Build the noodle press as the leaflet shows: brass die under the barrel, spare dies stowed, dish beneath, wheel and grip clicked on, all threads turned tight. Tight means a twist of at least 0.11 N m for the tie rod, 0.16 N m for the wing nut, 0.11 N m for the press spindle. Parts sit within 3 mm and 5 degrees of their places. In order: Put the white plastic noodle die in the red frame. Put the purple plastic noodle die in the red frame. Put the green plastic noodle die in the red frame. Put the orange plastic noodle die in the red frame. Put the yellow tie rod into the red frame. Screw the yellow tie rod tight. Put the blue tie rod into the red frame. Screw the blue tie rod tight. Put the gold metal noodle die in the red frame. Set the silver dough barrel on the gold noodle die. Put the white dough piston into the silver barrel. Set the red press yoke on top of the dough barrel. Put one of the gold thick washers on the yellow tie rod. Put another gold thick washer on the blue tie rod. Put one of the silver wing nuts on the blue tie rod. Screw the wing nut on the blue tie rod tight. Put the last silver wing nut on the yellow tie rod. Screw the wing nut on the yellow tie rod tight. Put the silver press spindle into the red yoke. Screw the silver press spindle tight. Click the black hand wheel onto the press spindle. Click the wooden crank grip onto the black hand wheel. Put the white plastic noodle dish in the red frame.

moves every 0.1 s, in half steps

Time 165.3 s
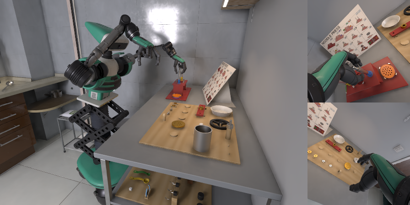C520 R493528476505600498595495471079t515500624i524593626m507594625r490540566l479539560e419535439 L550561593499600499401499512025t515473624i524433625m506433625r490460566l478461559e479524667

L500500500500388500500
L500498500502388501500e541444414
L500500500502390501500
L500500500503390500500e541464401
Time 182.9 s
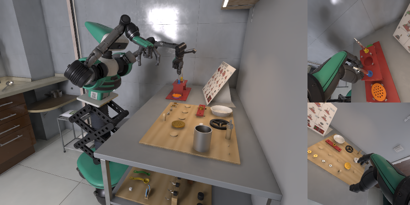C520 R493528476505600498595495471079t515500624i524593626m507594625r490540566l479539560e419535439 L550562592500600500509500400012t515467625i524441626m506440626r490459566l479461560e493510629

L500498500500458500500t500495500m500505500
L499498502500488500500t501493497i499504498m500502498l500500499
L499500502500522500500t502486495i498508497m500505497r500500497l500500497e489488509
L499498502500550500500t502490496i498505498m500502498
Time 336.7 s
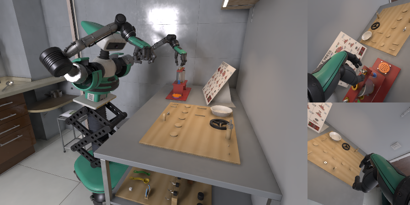C520 R490529465505600498595495470017t517524606i517570608m506543574r490540566l479539559e401521431 L550546592500600501422499563028t515475624i523432625m507432625r490460566l479461559e475530660

L500498497498390499500e501474490
L501498498500388500500
L500498500501388498500
L500500500501390498500e535450443
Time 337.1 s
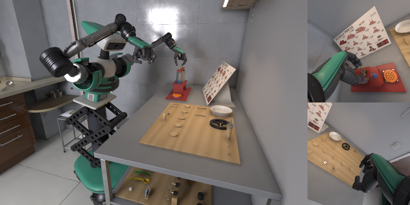C520 R490528465505600498595495470017t517524606i517570608m506543574r490540566l479539559e401522431 L550545592500600499401500489028t515475624i523432625m507432625r490460566l479461559e477524656

L500502500502390501500
L500500500502388501500e540448418
L500502497502388501500e536448410
L500500497502390501500e524440403
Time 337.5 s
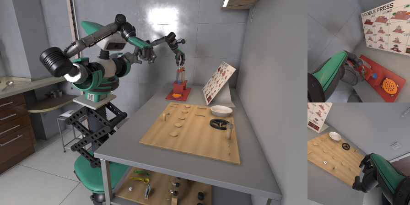C520 R490529465505600498595495470017t517524606i517570608m506543574r490540566l479539559e401521431 L551546592501600499437500422028t515475624i523432625m507432625r490460566l479461559e485514641

L498500499500392503500e508430394
L497498500502402501500e498432394
L497494500502418501500e493448405
L499496502500452500500
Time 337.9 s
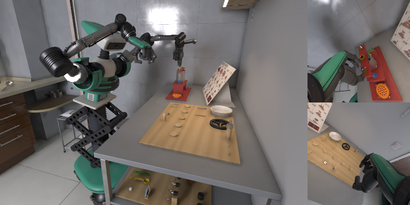C520 R490528465505600498595495470017t517524606i517570608m506543574r490540566l479539559e401521431 L550546592500600500502500400028t515475624i523432625m507432625r490460566l479461559e485501620

L499500502500482500500e499492476
hold
L500498500
L500502500t500497500i500501500m500502500
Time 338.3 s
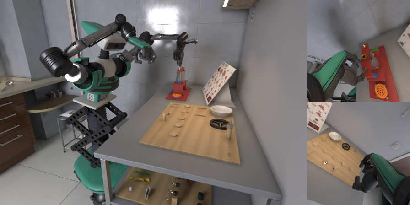C520 R490529465505600498595495470017t517524606i517570608m506543574r490540566l479539559e401521431 L550546592500600500510500400028t515475624i523432625m507432625r490460566l479461559e485500617

L502518501t500492500i500507500m500508500
L503534503500502500500t500489500i500510500m500511500
L503530503500512500500t500498499i501500500m499500500
L502516501500528500500t500492498i500503499m499502499r500500499l500500499e500510531
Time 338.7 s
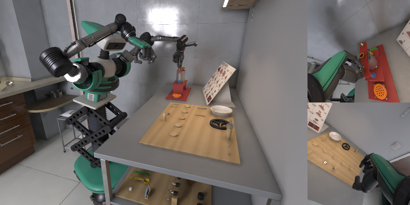C520 R490529465505600498595495470017t517524606i517570608m506543574r490540566l479539559e401521431 L551551592500600500506500400012t515467624i524439625m507440625r490460566l479461559e486501619

L500504500500556500500t500501500i500504500m500503500r500500501l501500500e492514556
L497502500500582500500t500496500i499502500m500503500r500500499e486524582
L497500500498602499500t501490497i499504499m500504499r500500497l500499498e483540601
L498500499498612499500t501483494i499507497m500505497l500500497e480558608
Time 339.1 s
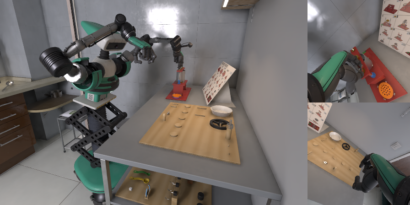C520 R490528465505600498595495470017t517524606i517570608m506543574r490540566l479539559e401521431 L551551592500600500455500411010t516465624i523439625m506441625r490460565l479461559e483506634

L500500500500616500500t501485494i499508497r500500497e477574606
L500500500500616500500t501485495i499509497m500506498r500500497l501499498e474584596
L499500502500616500500r500500497l501499498
L499500502500618500500r500500497l500499498
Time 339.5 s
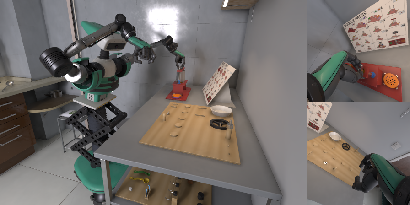C520 R490528465505600498595495470017t517524606i517570608m506543574r490540566l479539559e401522431 L550551592499600500404499473008t515464624i524440625m507442625r490460561l479460555e478522654

L499500502500618500500r500500497l500500498
L499500502500618500500
L499500502500618500500m499506497r500499498l500499498
L499500502499618502500e506512500
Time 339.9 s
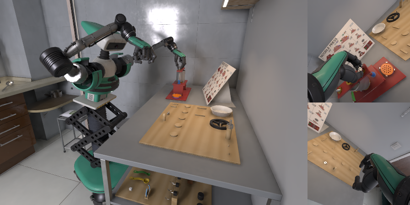C520 R490529465505600498595495470017t517524606i517570608m506543574r490540566l479539559e401522431 L550551593500600501416499554008t515464624i524440625m506442625r491460558l479459553e474531662

L500500500499618502500
L500500500499616502500r499499499l500499499
L498500499499610502500e548486452
L498500499499598502500t501490496i499506498m500504498
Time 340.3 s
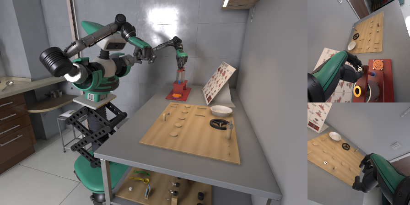C520 R490529465505600498595495470017t517524606i517570608m506543574r490540566l479539559e401521431 L551551593500600500481500598007t515463624i524440625m506442624r490458557l478458551e480530656

L498496499500562500500t501496499i500502499m500502499r501500500l500501500
L497492500500520500500t500501500i500499500m500499500r501501501
L497482500500472500500i500498500m500498500
L496472499500438500500t500501500i500498500m500498500e467494533
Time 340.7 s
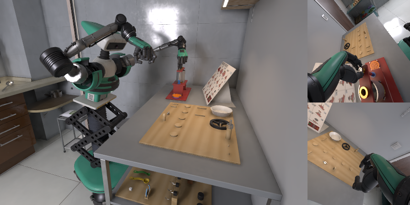C520 R490529465505600498595495470017t517524606i517570608m506543574r490540566l479539559e401521431 L551550593500600500500500600011t515465624i524439625m506441625r491459557l478459551e484529652

L497474500500412500500t500502500i500498500m500498500e451496545
L497482500500398500500t500508500i500493500m500492500r499500503l501502502
L498490499498390499500t500508500i500495500l501502505
L500496497498390499500m500494500
